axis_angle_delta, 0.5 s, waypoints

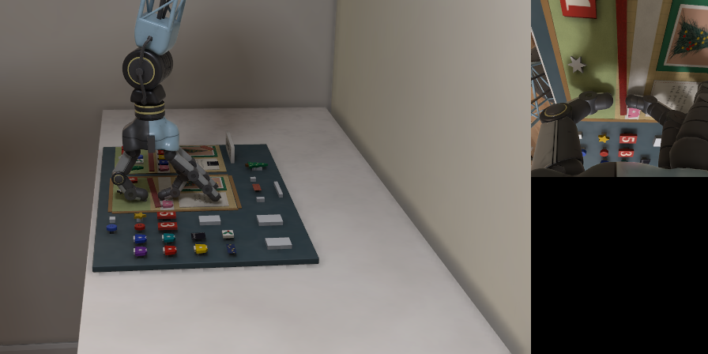R 494 152 869, 2 0 -100, 99 -13 2, 18, tips 0 -22 157, 30 125 157, 0 20 160, -30 125 157. Camera 249 -1532 1542, 26 90 -34, 96 -27 3

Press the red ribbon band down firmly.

position: -0.2 0.1 0.0; gripper: 1.8; thumb: 0.0 0.0 0.0; index: 0.0 0.0 0.0; middle: 0.0 0.0 0.0; ring: 0.0 0.1 0.0
